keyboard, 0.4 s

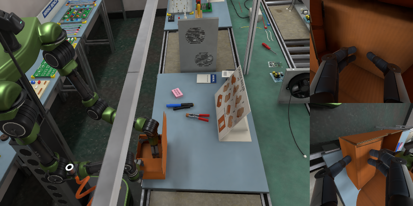R -216 1262 808, 14 76 64, -3 -64 77, 39, tips 0 -32 144, 12 27 145, -12 21 144. L -138 1314 933, 4 93 -36, -9 37 93, 24, tips 0 21 145, 12 -20 147, -12 -20 147. Base. Camera 1342, -8 69 72, 99 11 0

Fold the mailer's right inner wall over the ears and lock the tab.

R> f4 w2 k6 e1 x3 thumb 0 -17 6 index 0 12 3 middle 0 10 4 L> z20
